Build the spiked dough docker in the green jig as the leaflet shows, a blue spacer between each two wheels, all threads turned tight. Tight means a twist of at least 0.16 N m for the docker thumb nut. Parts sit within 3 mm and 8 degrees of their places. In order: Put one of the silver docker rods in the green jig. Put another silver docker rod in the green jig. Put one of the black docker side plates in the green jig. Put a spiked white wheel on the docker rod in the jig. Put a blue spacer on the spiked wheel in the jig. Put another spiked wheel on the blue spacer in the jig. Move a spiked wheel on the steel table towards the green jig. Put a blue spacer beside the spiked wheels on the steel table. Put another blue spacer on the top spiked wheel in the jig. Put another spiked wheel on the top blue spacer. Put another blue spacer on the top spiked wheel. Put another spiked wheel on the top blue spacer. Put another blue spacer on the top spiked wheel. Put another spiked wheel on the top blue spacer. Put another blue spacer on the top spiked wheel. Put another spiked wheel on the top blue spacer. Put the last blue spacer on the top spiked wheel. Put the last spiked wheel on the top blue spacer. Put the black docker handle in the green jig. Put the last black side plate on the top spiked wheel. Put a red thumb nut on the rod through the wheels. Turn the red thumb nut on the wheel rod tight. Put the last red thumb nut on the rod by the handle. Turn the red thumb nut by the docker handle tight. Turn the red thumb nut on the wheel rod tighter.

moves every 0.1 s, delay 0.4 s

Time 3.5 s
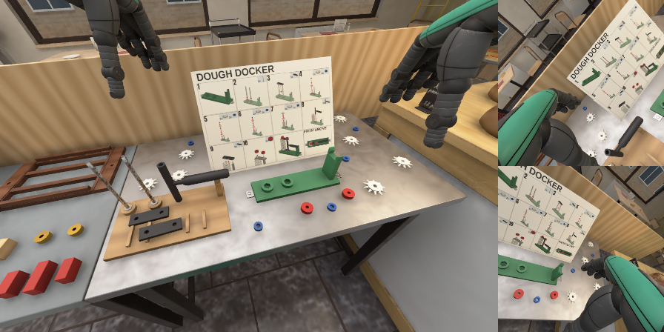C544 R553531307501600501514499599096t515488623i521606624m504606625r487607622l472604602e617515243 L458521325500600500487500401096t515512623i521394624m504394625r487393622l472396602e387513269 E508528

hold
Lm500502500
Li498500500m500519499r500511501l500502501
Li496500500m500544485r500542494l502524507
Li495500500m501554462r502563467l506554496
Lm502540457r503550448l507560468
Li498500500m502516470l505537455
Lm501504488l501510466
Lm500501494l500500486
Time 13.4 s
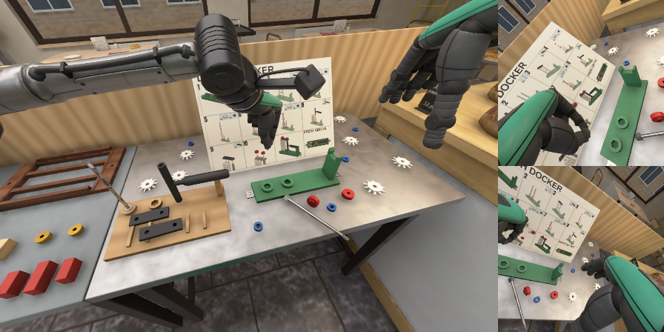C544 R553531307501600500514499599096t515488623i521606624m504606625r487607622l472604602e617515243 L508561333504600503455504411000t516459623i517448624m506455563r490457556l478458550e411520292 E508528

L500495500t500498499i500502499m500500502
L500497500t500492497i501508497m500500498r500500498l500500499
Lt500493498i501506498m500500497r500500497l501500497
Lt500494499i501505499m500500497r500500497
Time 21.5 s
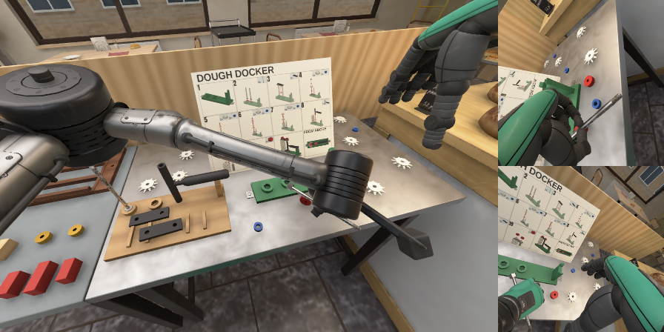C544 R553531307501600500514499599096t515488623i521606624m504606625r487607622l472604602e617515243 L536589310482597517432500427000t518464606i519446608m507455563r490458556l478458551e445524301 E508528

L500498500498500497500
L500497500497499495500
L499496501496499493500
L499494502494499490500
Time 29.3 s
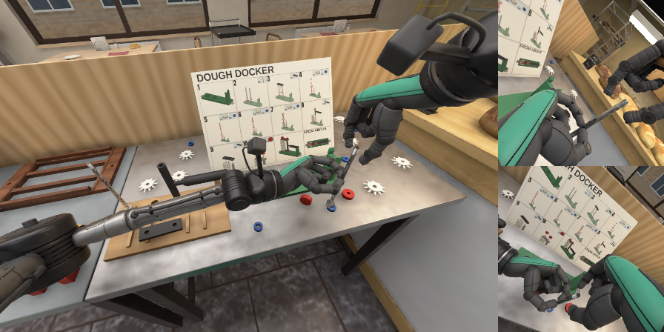C544 R545552313500600500485500599017t515524625i515569625m506543575r490540567l479539559e619524244 L545572312592509461462493408000t518464607i521447608m507455562r490457556l478458551e412574281 E508528

hold
Rt500502500i500499500 Lt502494497
Rt500505500i500495500
Rt500505500i500495500
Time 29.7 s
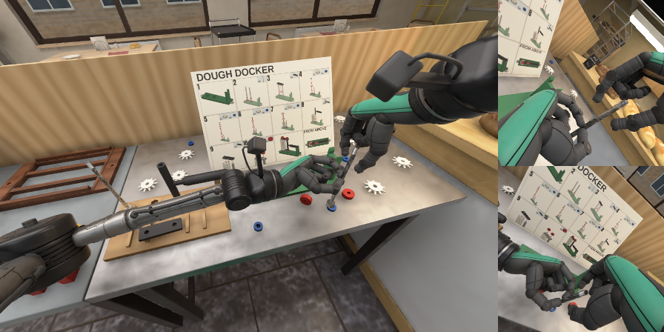C544 R545555313500600500485500599017t515524625i515569625m506543575r490540567l479539559e619525243 L545572312592509461462493408000t518464607i521447608m507455562r490457556l478458551e412574281 E508528

Rt500505500i500494500
Rt500505500i500494500
Rt500504500i501494500
Rt500505500i501494500
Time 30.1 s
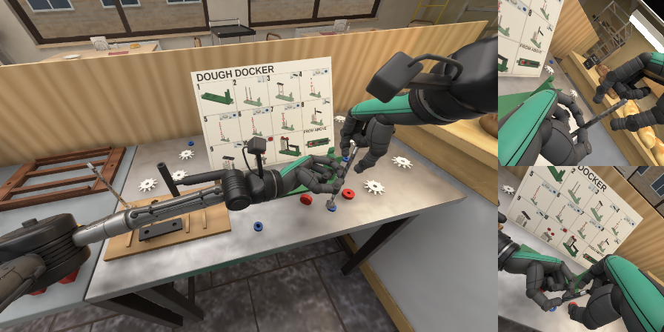C544 R545555313500600500485500599013t515527625i515566626m506543575r490540567l479539559e619525243 L545572312592509461462493408000t519464607i521447608m507455562r490457556l478458551e412574281 E508528

Rt500505500i501494500
Rt500505500i501494500
Ri501494500
Rt500504498i500495498m500500499r500500499
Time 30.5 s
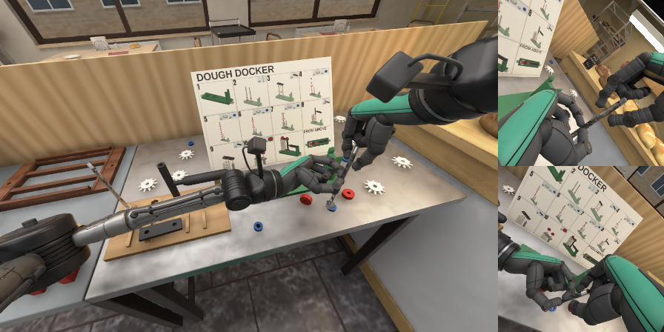C544 R545555313500600500485500599003t515533625i516559626m506543575r490540567l479539559e619525243 L545572312592509461462493408000t519464606i521447608m507455562r490457556l478458551e412574281 E508528

Rt501509497i501491496m500500497r500500497l500500498
Rt501510496i501493496
Rt501511496i501495497m500500497r500500497l501500497
Rm500500497r500500497
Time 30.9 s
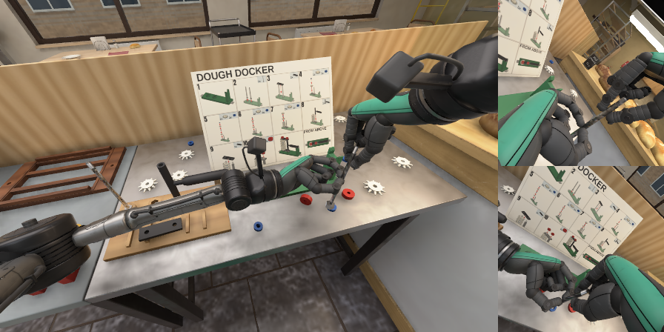C544 R545555313500600500485500599000t515536625i517555627m506543575r490540567l479539559e619525243 L545572312592509461462493408000t519464606i521447608m507455562r490457556l478458551e412574281 E508528

Rt501508498i501492497m500500497r500500497l501501497
hold
Rm500500497r500500497l500500498
Rm500500497l500500498
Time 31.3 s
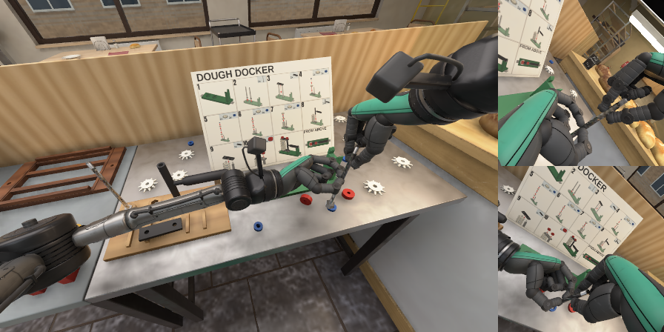C544 R545556313500600500485500599000t515537624i516555626m506543571r490540563l479539557e619525243 L545571312592509461462493408000t519464606i521447608m507455562r490457556l478458551e412574281 E508528

hold
R500499500m500500497r500501498l500501498
hold
hold
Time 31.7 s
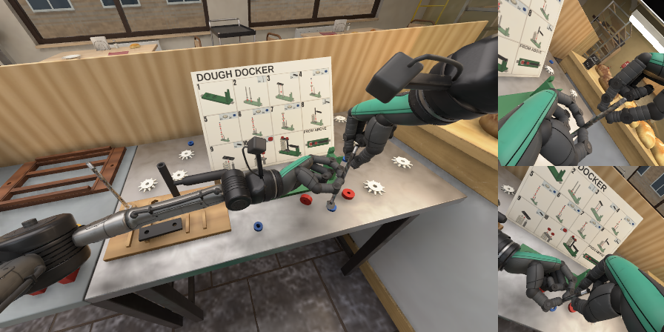C544 R545556313500600500485500599000t515537624i516555626m506544567r490540559l479540553e619525243 L545572312592509461462493408000t519464606i521447608m507455562r490457556l478458551e412574281 E508528

Rm500501498r499501499l500501499 Lt500496498i499504497
Lt500499500i500501500
Lt500501500i500499500
Rr500502499 Lt501502500i501499500
Lt500503500i500498500
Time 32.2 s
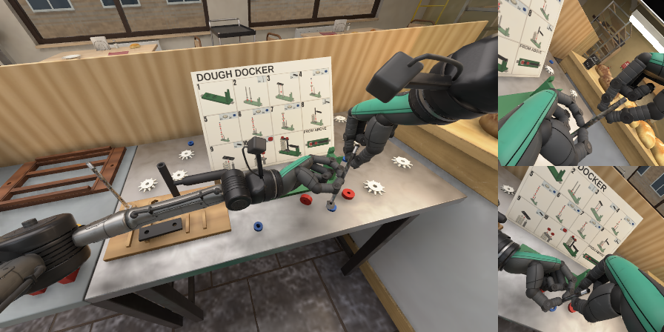C544 R545556313500600500485500599000t515537624i516555626m506544564r490541557l479541552e619525243 L545572312592509461462493408000t519464606i521447608m507455562r490457556l478458551e412573281 E508528

Lt500503500i500497500
R500499500 Lt500507501i500491500m500501503r500501502l500501501
Lt498510500i498487500m500501506r500503503l501502505
Lt498507500r500502506l500501503
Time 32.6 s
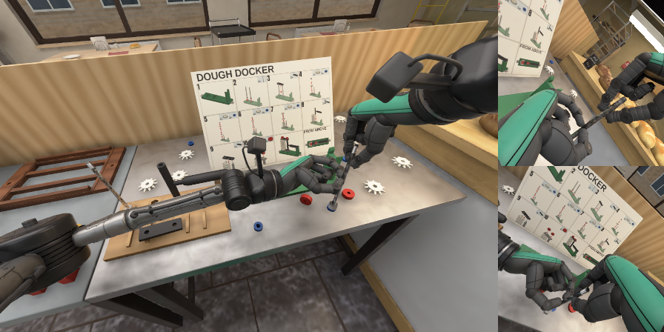C544 R545555313500600500485500599000t515537624i516555626m506545563r490542556l478541551e619525243 L545572312592509461462493408000t520466606i521446608m507455562r490457556l478458551e412574281 E508528

Lt498502500m499500506r500501504l501502505
Lt499499500i498498500m499500505l500500503
Lm500501505r500500502l500500502
L497499501r500500502l500500502
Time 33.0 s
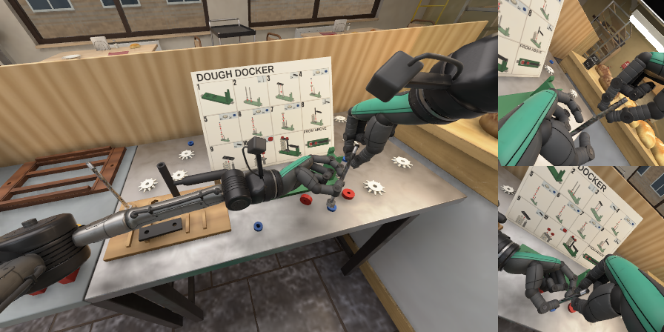C544 R545555313500600500485500599000t515537624i516555626m506545563r490543556l478541551e619525243 L545572312592509461462493408014t518474607i520435608m507456567r490460559l478459554e412574281 E508528

L489499504r500500502
L481498507500501500500r500500502
L477498509r500500502
L476497510r500500502l501501501
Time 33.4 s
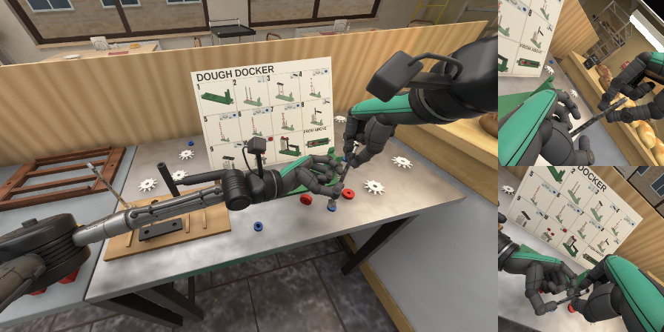C544 R545555313500600500485500599000t515537624i516555626m506545563r490543556l478541551e619525243 L545572312592509461462493408016t517475607i517431608m506457573r490460563l478460557e412573281 E508528

L479498509
L483498507
L491499504500500500500
hold
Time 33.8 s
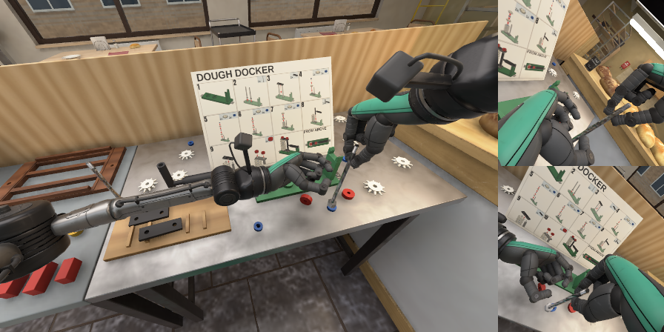C544 R545555313500600500485500599000t515537624i516555626m506545563r490543556l478541551e619525243 L537571315592509461461493408016t517475607i517431608m506457574r490460565l478460559e404559284 E508528

hold
hold
hold
hold
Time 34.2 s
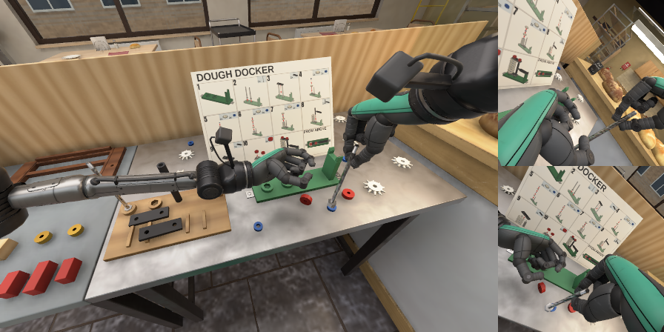C544 R545555313500600500485500599000t515537624i516555626m506545563r490543556l478541551e619525243 L531570318592509461462493408016t517475607i517431608m506457574r490460566l479461560e401548286 E508528

L500499499
hold
hold
hold
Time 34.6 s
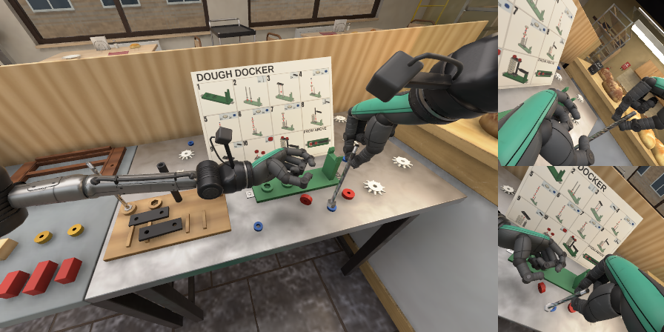C544 R545555313500600500485500599000t515537624i516555626m506545563r490543556l478541551e619525243 L532570318592509461461493408016t517475607i517431608m506457574r490460566l479461560e401548286 E508528

Le499508497
hold
Le499510496
hold
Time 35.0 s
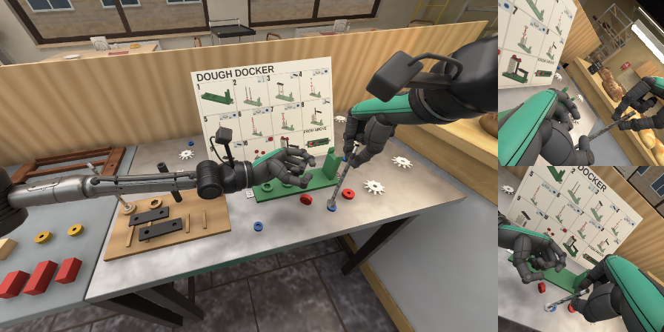C544 R545555313500600500485500599000t515537624i516555626m506545563r490543556l478541551e619525243 L532570317592509461461493408016t517475607i517431608m506457574r490460566l479461560e401548286 E508528

L500500499
Le500505498
hold
hold
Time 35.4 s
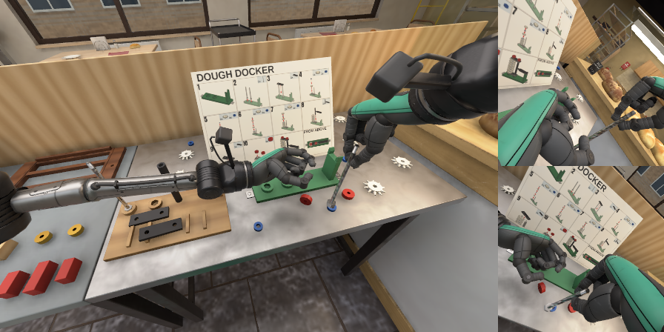C544 R545556313500600500485500599000t515537624i516555626m506545563r490543556l478541551e619525243 L532570317592509461461493408016t517475607i517431608m506457574r490460566l479461560e401552285 E508528

L489496496e490497493
L476492492e479491486
L463488488
L456485485
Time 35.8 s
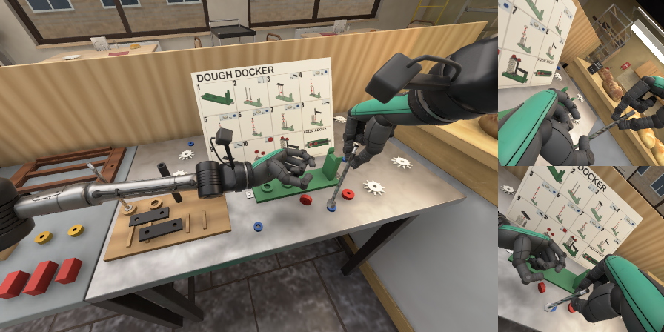C544 R545556313500600500485500599000t515537624i516555626m506545563r490543556l478541551e619525243 L532570317592509461461493408016t517475607i517431608m506457574r490460566l479461560e401553284 E508528

L451483483
L450482482
L451480483
L455479485
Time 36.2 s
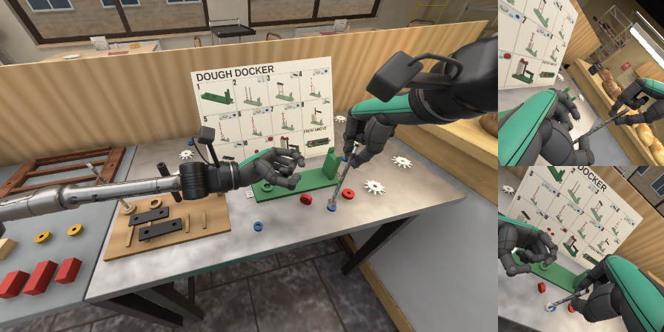C544 R545555313500600500485500599000t515537624i516555626m506545563r490543556l478541551e619525243 L520566314592509462462493408016t517475607i517431608m506457574r490460566l479461560e389546275 E508528

L470484489
L485490494
L493494498
L494495499
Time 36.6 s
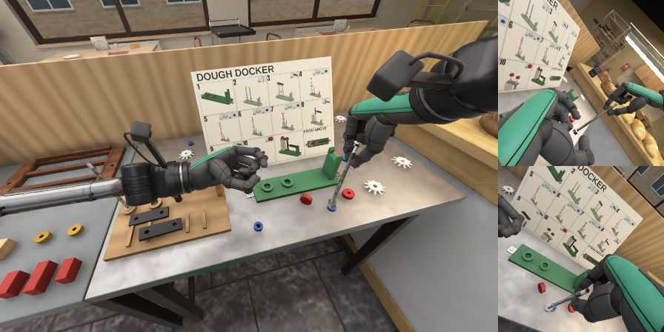C544 R545555313500600500485500599000t515537624i516555626m506545563r490543556l478541551e619525243 L499559307592509462463493408016t517475607i517431608m506457574r490460566l479461560e376535256 E508528

L494495498
L493495497
L494495497
L495494497
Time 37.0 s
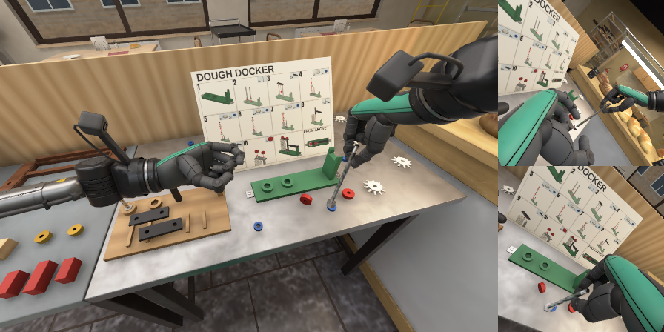C544 R545555313500600500485500599000t515537624i516555626m506545563r490543556l478541551e619525243 L493555305592509461462493408016t517475607i517431608m506457574r490460566l479461560e374535250 E508528

L494494498
L493496498
L493496498e498498493
L494495498e498499494
